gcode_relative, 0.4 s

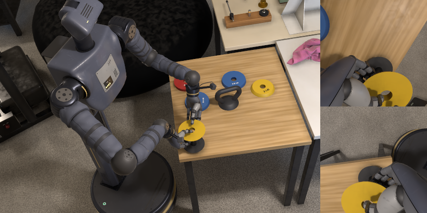R 425 62 136, 32 83 -45, -7 -46 -89, 34, tips 15 22 124, 22 72 126, 5 71 126, -13 72 122, -27 74 109. L 417 143 135, 13 -88 -45, -4 -45 89, 34, tips 15 -22 125, 21 -72 125, 4 -71 125, -13 -71 121, -28 -74 109. Base. Camera 974 -872 1640, -38 53 -76, 89 44 -14

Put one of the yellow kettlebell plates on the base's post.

T1 G91 G1 X0.4 Y-0.4 Z-21.8 A0.0 B0.0 C0.0 S29.8
T2 G91 G1 X-0.2 Y-0.2 Z-21.8 A0.0 B0.0 C0.0 S18.1
T2 M100 (ring) 1.1 -0.4 0.5
